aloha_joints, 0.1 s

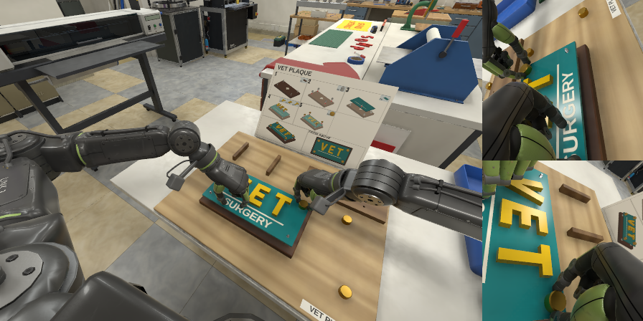R joints 85 33 -94 113 62 -54 37, 442 -3 72, 1 0 -100, 63 77 1, 9, tips 10 30 125, 21 62 126, 7 45 75, -10 41 67, -22 40 61. L joints 70 68 -77 123 98 -56 -31, 364 176 72, 1 0 -100, -19 98 -1, 21, tips 15 -21 125, 15 -72 126, 6 -43 74, -10 -40 66, -21 -39 59. Torso joints 408. Base. Camera 94 33 531, 65 29 -70, 40 -92 0
[1.222, 1.191, -1.346, 2.146, 1.718, -0.971, -0.541, 0.22, 0.015, -0.021, 0.125, 0.015, -0.072, 0.126, 0.006, -0.043, 0.074, -0.010, -0.040, 0.066, -0.021, -0.039, 0.059, 1.491, 0.583, -1.645, 1.968, 1.085, -0.936, 0.645, 0.09, 0.010, 0.030, 0.125, 0.021, 0.062, 0.126, 0.007, 0.045, 0.075, -0.010, 0.041, 0.067, -0.022, 0.040, 0.061, 0.408, 0.000, 0.000, 0.000]

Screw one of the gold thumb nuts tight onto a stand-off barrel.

[1.201, 1.187, -1.365, 2.137, 1.697, -0.957, -0.550, 0.07, 0.016, -0.026, 0.125, 0.015, -0.071, 0.126, 0.006, -0.043, 0.075, -0.010, -0.040, 0.066, -0.021, -0.039, 0.059, 1.493, 0.582, -1.644, 1.966, 1.088, -0.937, 0.644, 0.00, 0.019, 0.040, 0.122, 0.017, 0.053, 0.123, 0.007, 0.045, 0.075, -0.010, 0.041, 0.067, -0.022, 0.040, 0.061, 0.407, 0.000, 0.000, 0.000]
